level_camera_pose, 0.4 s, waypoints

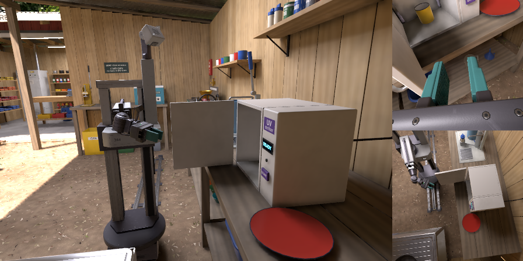R -168 234 910, 91 26 -32, -33 0 -94, 29. Base. Camera 423, -1 23 97, 100 2 0
R458558478591526468467500406029 B500500500

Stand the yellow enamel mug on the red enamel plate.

R458559477591526468467500405029 B594488594
